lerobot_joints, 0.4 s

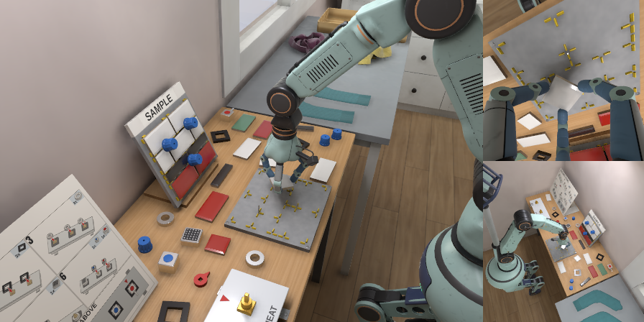R joints 4 17 111 1 41 -42, 426 -29 64, 0 0 -100, 79 61 0, 52, tips 0 -33 143, 31 16 142, -31 16 142. Torso joints 172. Base. Camera 213 735 732, 31 -73 -61, -92 -39 -1
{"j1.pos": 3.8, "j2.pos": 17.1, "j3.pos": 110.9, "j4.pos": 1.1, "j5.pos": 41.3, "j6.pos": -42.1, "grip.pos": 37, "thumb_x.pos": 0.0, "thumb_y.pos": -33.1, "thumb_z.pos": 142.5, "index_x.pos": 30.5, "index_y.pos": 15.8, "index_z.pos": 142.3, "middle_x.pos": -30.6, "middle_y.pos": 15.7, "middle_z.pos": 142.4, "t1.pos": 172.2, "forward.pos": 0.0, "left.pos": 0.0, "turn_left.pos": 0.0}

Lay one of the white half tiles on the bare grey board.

{"j1.pos": -4.6, "j2.pos": 17.4, "j3.pos": 110.2, "j4.pos": -0.7, "j5.pos": 41.8, "j6.pos": -63.2, "grip.pos": 26, "thumb_x.pos": 0.0, "thumb_y.pos": -30.6, "thumb_z.pos": 141.5, "index_x.pos": 20.7, "index_y.pos": 13.6, "index_z.pos": 139.3, "middle_x.pos": -20.6, "middle_y.pos": 13.5, "middle_z.pos": 139.4, "t1.pos": 172.2, "forward.pos": 0.0, "left.pos": 0.0, "turn_left.pos": 0.0}
